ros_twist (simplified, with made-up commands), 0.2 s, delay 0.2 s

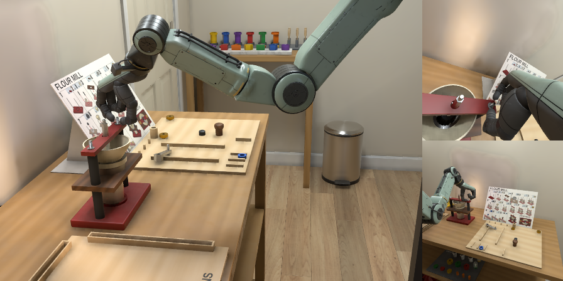R 527 506 190, 3 -2 -100, 98 18 3, 14, tips 22 33 129, 23 80 131, 8 53 87, -13 49 78. Base. Camera -524 1048 582, 73 -58 -36, -63 -77 -3

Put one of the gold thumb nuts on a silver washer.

twist: {linear: {x: 0.026, y: -0.034, z: 0.084}, angular: {x: 0.02, y: 0.02, z: -0.04}}
gripper: {position: 0.024}
thumb: {thumb_x: 0.000, thumb_y: -0.014, thumb_z: 0.003}
index: {index_x: -0.002, index_y: 0.019, index_z: 0.001}
middle: {middle_x: 0.000, middle_y: 0.000, middle_z: 0.005}
ring: {ring_x: 0.000, ring_y: 0.000, ring_z: 0.000}
cmd_vel: {linear: {x: 0.000, y: 0.000}, angular: {z: 0.00}}
